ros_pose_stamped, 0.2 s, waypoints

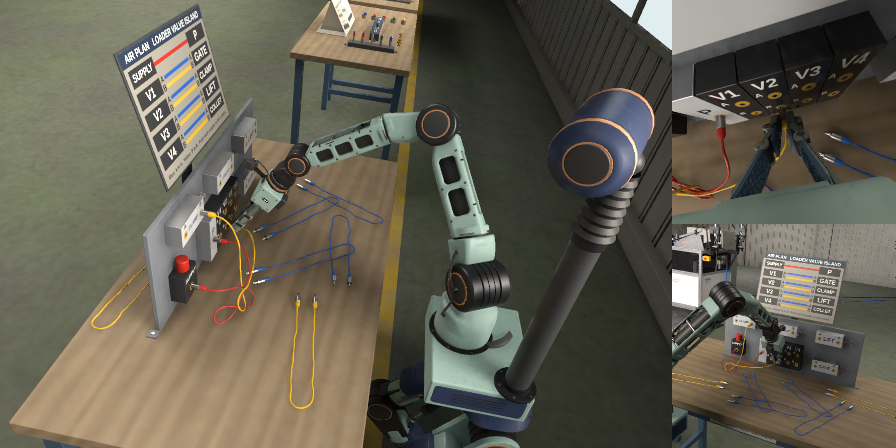R 643 -226 87, 57 0 -82, 0 -100 1, 11. Base. Camera 290 886 955, 6 -81 -59, -98 -15 11
pose: {position: {x: 0.6431, y: -0.2262, z: 0.0871}, orientation: {x: 0.955, y: 0.003, z: 0.296, w: 0.002}}
gripper: {position: 0.0108}
base: {forward: 0.0000, left: 0.0000, turn_left: 0.000}

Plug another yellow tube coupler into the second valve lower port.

pose: {position: {x: 0.6559, y: -0.2259, z: 0.0886}, orientation: {x: 0.953, y: 0.004, z: 0.303, w: 0.003}}
gripper: {position: 0.0000}
base: {forward: 0.0001, left: 0.0000, turn_left: 0.000}
